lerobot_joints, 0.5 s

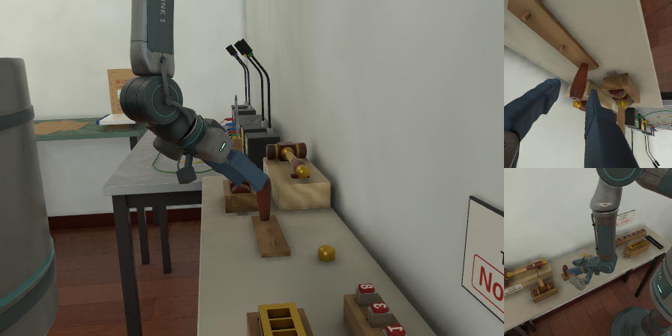R joints 3 65 123 12 -56 3, 581 -71 925, 71 -21 -67, 28 96 1, 46. Torso joints 407. Base. Camera -140 -510 1155, 84 48 -24, 49 -87 -3
{"j1.pos": 3.1, "j2.pos": 65.0, "j3.pos": 123.0, "j4.pos": 11.6, "j5.pos": -56.1, "j6.pos": 2.8, "grip.pos": 51, "t1.pos": 407.3, "forward.pos": 0.0, "left.pos": 0.0, "turn_left.pos": 0.0}

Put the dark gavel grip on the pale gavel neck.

{"j1.pos": 3.6, "j2.pos": 67.6, "j3.pos": 118.5, "j4.pos": 11.8, "j5.pos": -54.5, "j6.pos": 1.6, "grip.pos": 51, "t1.pos": 407.3, "forward.pos": 0.1, "left.pos": 0.1, "turn_left.pos": 0.0}
